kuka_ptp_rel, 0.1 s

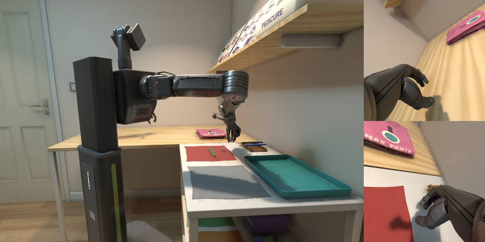R joints 94 78 -115 113 56 -51 56, 473 -364 59, -14 2 -99, 98 -12 -14, 23, tips 13 22 104, 20 57 105, 5 57 105, -9 34 56, -18 33 49. L joints -2 62 -4 129 41 -59 31, 469 296 111, 20 -4 -98, -97 16 -21, 32, tips 13 -17 105, 20 -62 105, 5 -62 105, -8 -34 55, -18 -33 50. Torso joints 679. Base. Camera -462 -757 328, 77 62 -15, 62 -78 -2

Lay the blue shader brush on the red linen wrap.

R: PTP_REL {A1 0.14, A2 -1.14, A3 -0.21, A4 -5.09, A5 8.83, A6 3.36, A7 -13.74}
R: GRIP(23.0)
L: PTP_REL {A1 0.05, A2 0.04, A3 0.02, A4 0.02, A5 0.07, A6 -0.05, A7 0.01}
L: GRIP(31.9)
